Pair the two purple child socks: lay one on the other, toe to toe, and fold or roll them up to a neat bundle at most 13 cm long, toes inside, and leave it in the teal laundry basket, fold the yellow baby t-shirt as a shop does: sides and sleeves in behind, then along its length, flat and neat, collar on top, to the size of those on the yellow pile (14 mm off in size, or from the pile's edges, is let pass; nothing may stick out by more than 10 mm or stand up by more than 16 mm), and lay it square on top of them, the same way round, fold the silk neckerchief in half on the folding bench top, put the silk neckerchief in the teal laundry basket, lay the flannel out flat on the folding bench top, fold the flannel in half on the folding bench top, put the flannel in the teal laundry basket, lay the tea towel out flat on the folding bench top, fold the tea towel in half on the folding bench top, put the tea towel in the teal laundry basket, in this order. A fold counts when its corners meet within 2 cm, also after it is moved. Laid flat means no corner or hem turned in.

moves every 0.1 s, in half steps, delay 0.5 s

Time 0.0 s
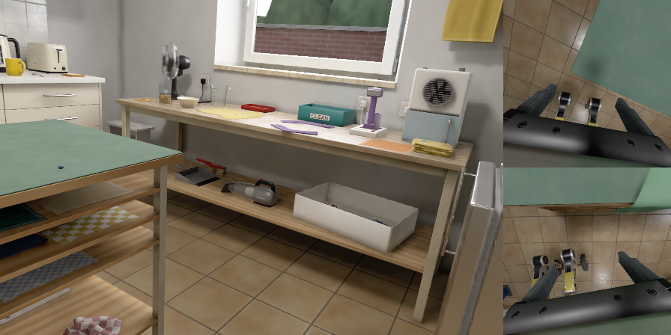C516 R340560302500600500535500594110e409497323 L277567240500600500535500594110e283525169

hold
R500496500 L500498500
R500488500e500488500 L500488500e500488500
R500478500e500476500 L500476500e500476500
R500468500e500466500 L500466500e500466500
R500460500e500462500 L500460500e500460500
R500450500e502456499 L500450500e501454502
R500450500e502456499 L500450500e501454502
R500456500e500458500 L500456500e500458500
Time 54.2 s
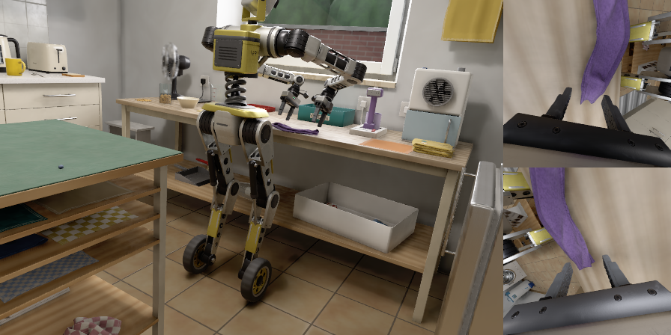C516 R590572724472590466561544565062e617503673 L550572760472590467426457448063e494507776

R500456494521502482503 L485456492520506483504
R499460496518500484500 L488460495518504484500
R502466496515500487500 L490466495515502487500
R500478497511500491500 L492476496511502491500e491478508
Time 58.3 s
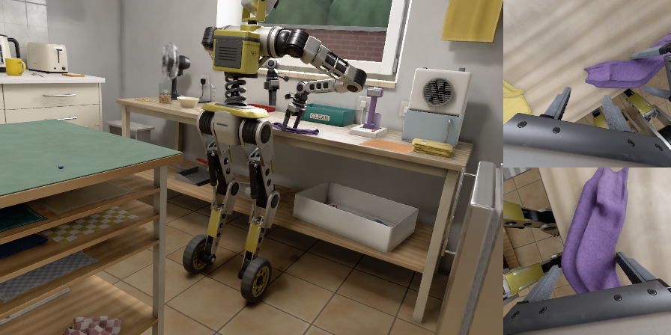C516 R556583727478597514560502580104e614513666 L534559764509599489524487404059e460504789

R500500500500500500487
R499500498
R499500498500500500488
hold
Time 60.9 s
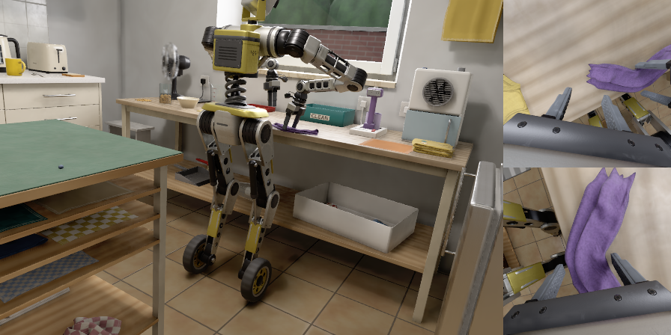C516 R556580726479597513560502580086e614512666 L534560765508599489530487406056e460504789

R512480498496508498500 L507512499503498503500
R513484497496512498497 L509512498503498503497
R519488494496516498500 L507514496501498502500
R523488493494518500497 L506516495501498502500
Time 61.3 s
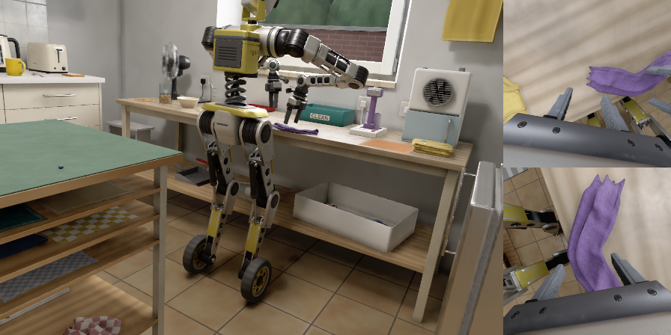C516 R558573726481598512563502578086e616509666 L536562765506599490533488406053e463505788

R528486492494522500500 L506518492
R531486490494528500496 L506522492501500502500
R532488488494530500500 L506524492504500502500
R535488489494532500496 L508524491504498502500
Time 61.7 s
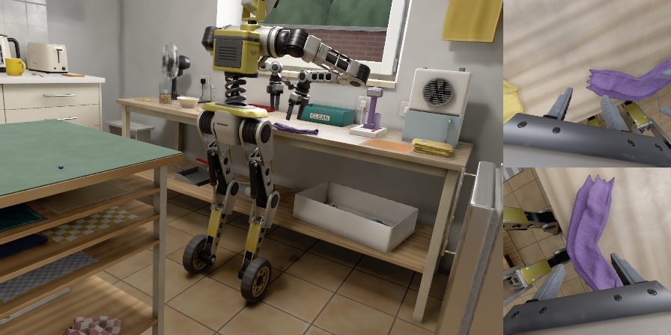C516 R561569725484598511570504571083e617507664 L538565765504600491535490407050e466506787

R537488487493534501500 L507524489504498502500
R538490486492534499496 L505526490
R538490486493536498500 L505526490503500500500
R538490486494536500496e505480472 L506524492503500500500
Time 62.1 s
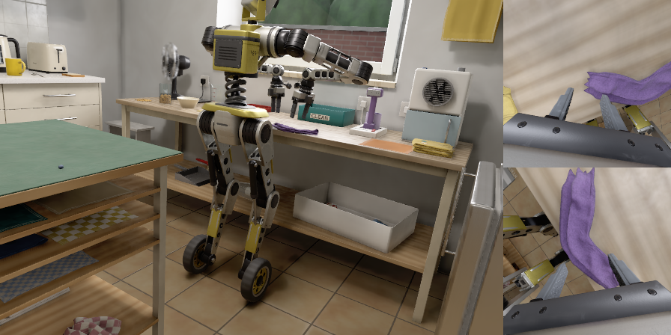C516 R566566723486599509581506558076e618504660 L539569763503600492535492407050e469509786

R540490485494536500500e505478472 L504522492
R540492485494538500496 L503522495501500502500
R537492487494536500500 L502518496
R537494487496534501496 L502514496
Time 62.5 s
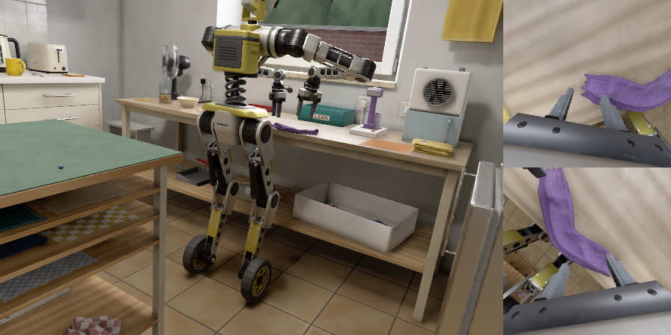C516 R575564720489599507594508532068e619502654 L541575761502600495536495407050e471511784

R534494487496532501500 L502514499
R532494488494530500497 L500512500
R528494490496526498500 L500510500
R526496491497524500500 L500510500
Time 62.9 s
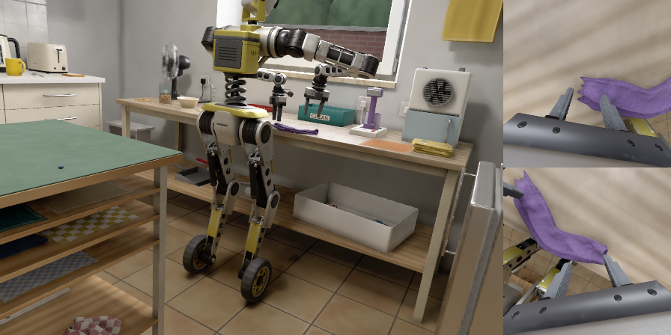C516 R583562717490599507599509508060e619498648 L542579760501600496536496407050e473514783

R520498493497520500500 L500508500
R516498494497516500500 L500508500
R512498495499512498500
R507498496500508500497 L500504500
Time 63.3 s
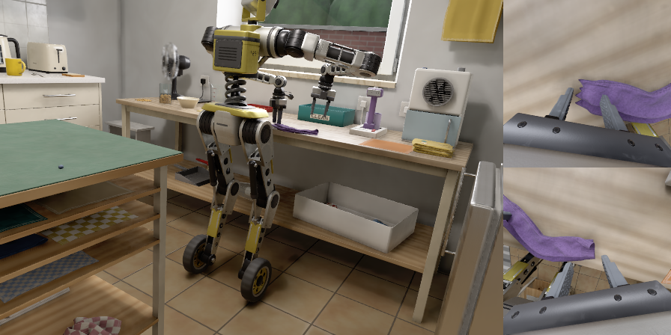C516 R590560714492600505598509485053e619496644 L542582759501600496536496407050e473515782

hold
hold
hold
hold
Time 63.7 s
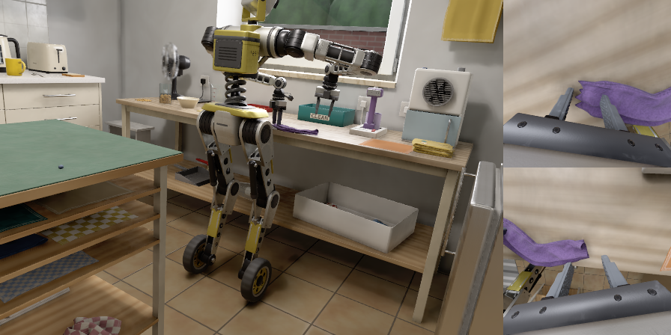C516 R594560713492600504595509471053e619495642 L542584759501600496536496407050e473516782

hold
L500504497501498502492
L500504494501498502490
L502504493500500500490
L500504494500500500490
L502504493
L502504493501500502493
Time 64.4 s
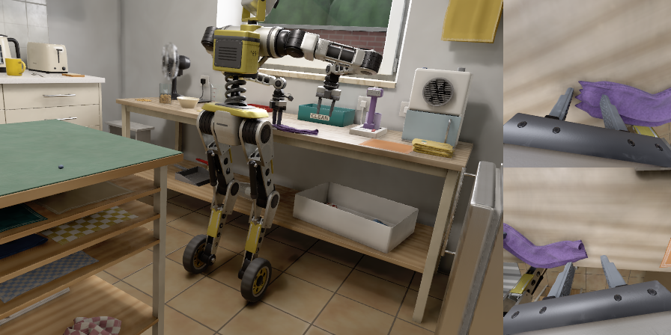C516 R595560712492600505594509468050e619494641 L542584759501600496537496407050e473516782

L502504490
L502504493500500500494
L502504493e506496500
L500504494500500500494
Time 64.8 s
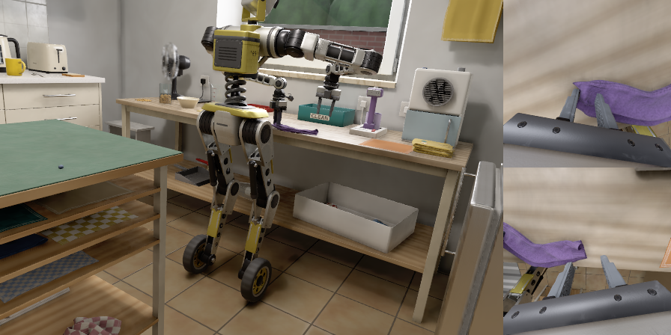C516 R595560712492600505594509468050e619494641 L543584758501600496537496407029e474516781

L501504492
L501504492501500502496
L502504490
L502504493
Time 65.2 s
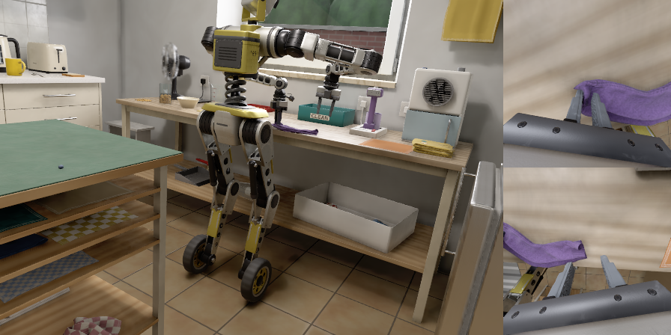C516 R595560712492600505594509468050e619495641 L543584757501600496537496407016e475516781

hold
hold
L500504497500500500497
hold
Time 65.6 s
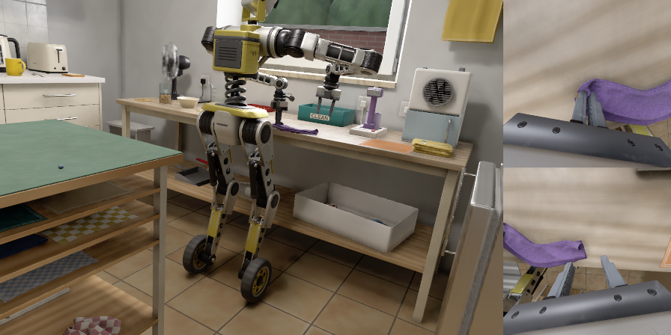C516 R595560712492600505594509468050e619495641 L544584755501600497537497407005e476516781

hold
hold
hold
hold
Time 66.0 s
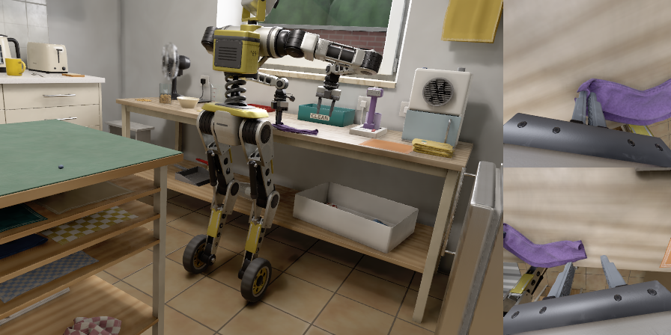C516 R595560712492600505594509468050e619495641 L544584755501600497537497407004e477516781

hold
L499500498
L500494497503500500500
L500488497504500502500
L502482496505502503500
L503478495507500502500
L503478495508500504500
L502480493508500504500
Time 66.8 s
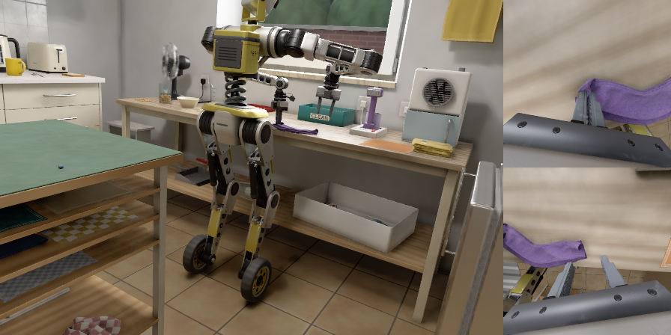C516 R595560712492600505594509468050e619495641 L544583754501600498537498407004e477515781

L504482492508500504500
L504484489510500505500
L505486488511500504500
L507486484512500505500
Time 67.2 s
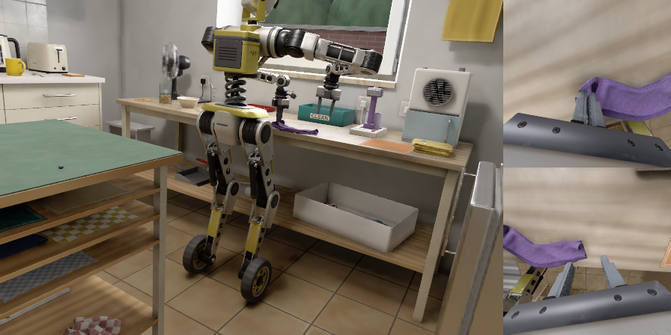C516 R595560712492600505594509468050e619495641 L544579753499600503537503407004e479514781

L509486479514500507500
L509486479515500505500
L507488481514500504500
L505492485508500504500
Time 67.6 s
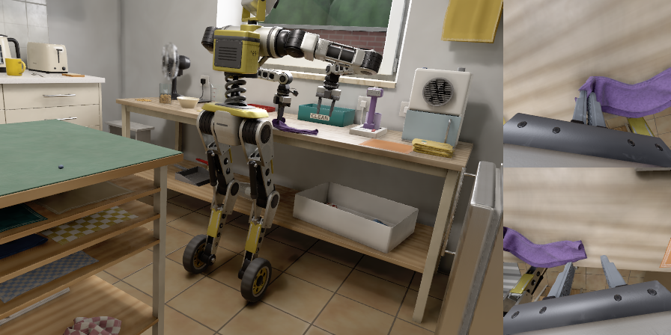C516 R595560712492600505594509468050e619494641 L545575751496599511536512408004e484512779

L505494490505500503500
hold
hold
hold
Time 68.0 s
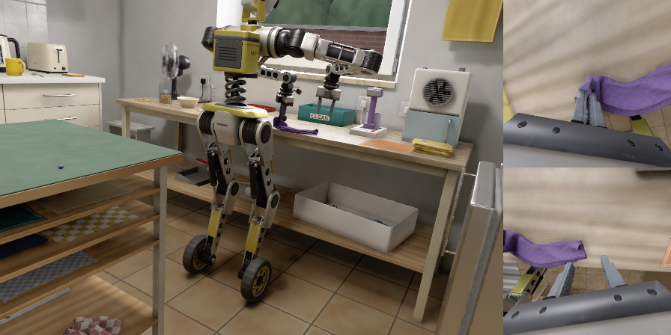C516 R595560712492600505594509468050e619495641 L547572746492597521535522409004e491511776

hold
R503502500 L502500493503500500500
R506504498501500502500 L505502488506500500500
R507508496504500505500 L507504484507500502500
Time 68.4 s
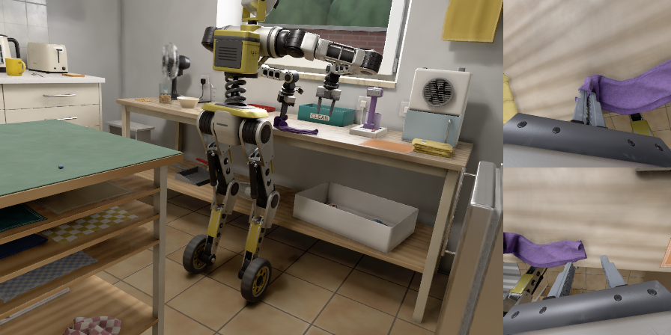C516 R595560712492600505594509468050e619495641 L547572745491597522535524410004e494510774

R510508497504500505500 L507504481508500504500
R512510498502500506500 L507504478508500504500
R510510497504500507500 L507506478508500504500
R510510497505500506500 L507506481505500503500
R510510497504500505500 L507508481504500502500
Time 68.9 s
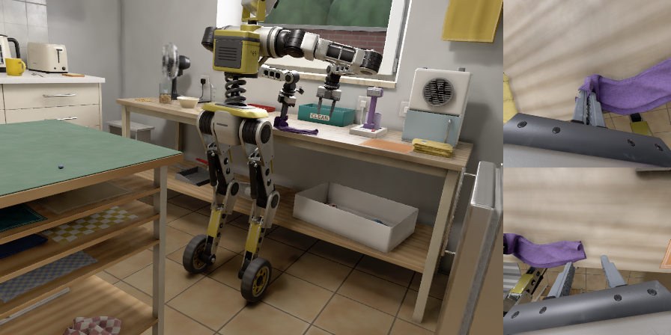C516 R596561712491599506594511469050e618494640 L548572743491596525535527410004e496511772

R509510498502500506500 L507510484504500502500
R507508496502500506500 L505512485504500502500
R506506498503500503500 L507514486
L505516488503500500500
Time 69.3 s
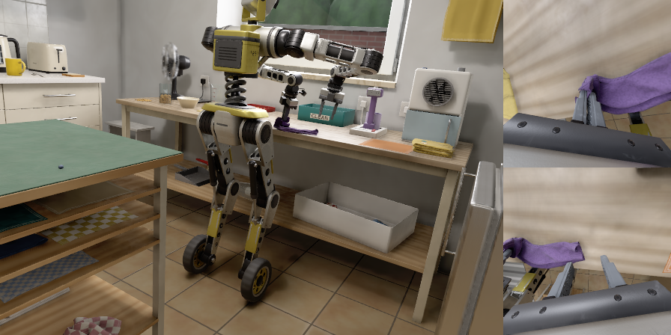C516 R598563711486599509594516469050e618494637 L550573739488594531534533412004e501512768

R500502500501500502500 L505518488503500500500
L504518489503500500500
L504514492
L500508494501500502500
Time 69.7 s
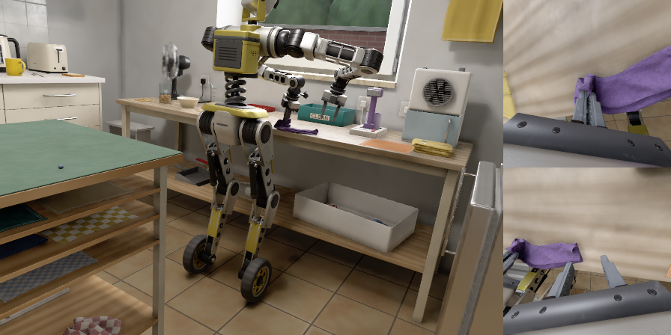C516 R600564711483598511593520469050e617493635 L551576735487593533534535413004e504513764

L500504497
hold
hold
hold
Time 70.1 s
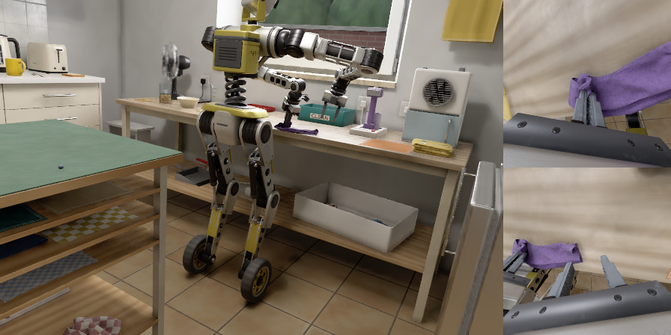C516 R600565711482598511593520470050e617493635 L552579733487593535534537414004e506515760

hold
L500504500496500498500
L500506500495500497500
L502508499492500496500
L502506496492500496510e492498509
L500502494490500498504
L502500496492500496507
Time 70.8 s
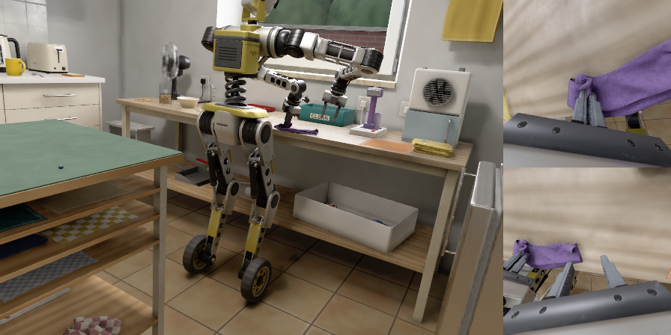C516 R600565711482598511593520470050e617493635 L552580733486593535534537414004e506515760

L504498492490500495500
L505496490492500496510
L505496490492500496500
L504496492492500496500
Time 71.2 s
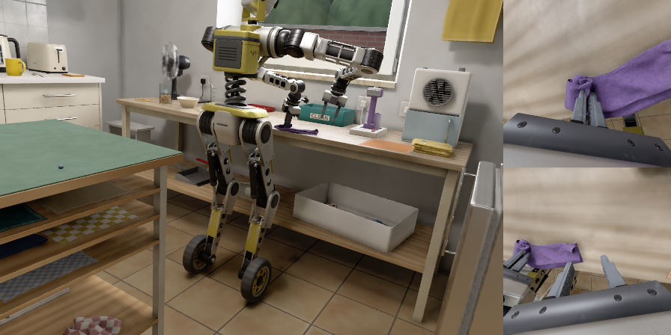C516 R600565711482598511593520470050e617493635 L552581732489595529535531411014e504515762

L504492492490500498500
L502488493490500498503
L502486493492500496500
L502484493492500496500
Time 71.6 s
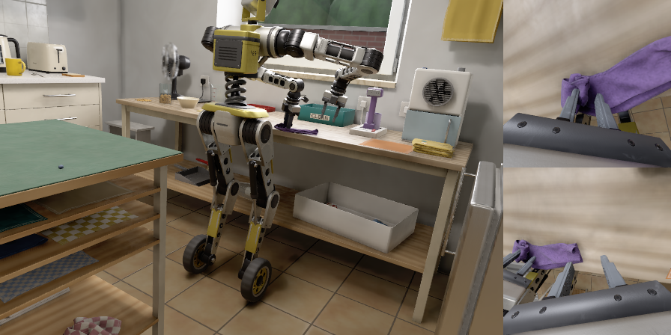C516 R599565711482598511593520470050e617493635 L553580730491597523535524410030e503516763

L503482495490500495500
L502480499492500496504
L497478503492502496500
L493478511493504495504
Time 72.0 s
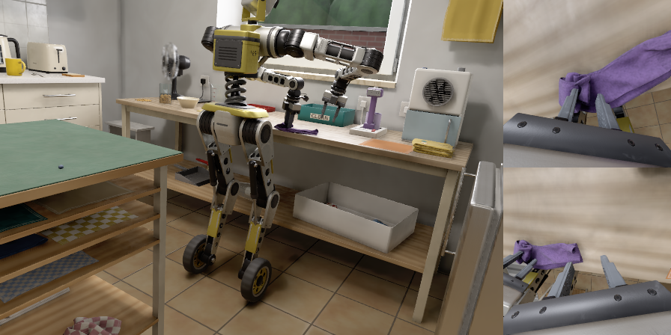C516 R600565711482598511593520470050e617493635 L554578729493598516536517408033e501516765

L485474523493508495500
L479470531492512494504
L474468540492514494500
L471468546493516495504
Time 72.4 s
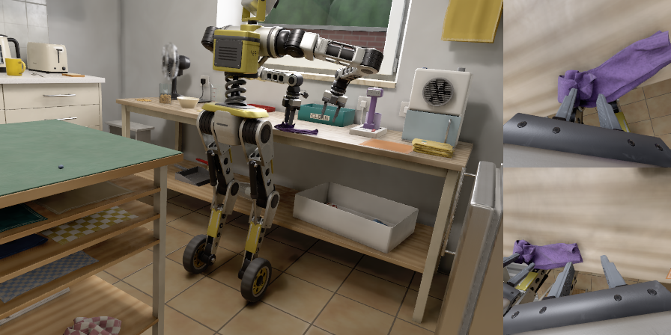C516 R600565711482598511593520470050e617493635 L554574728497600509535510407037e499515767

L466466550493518495500
L464466554492520494504e438470542
L464468557495522494500
L466468555495520494504
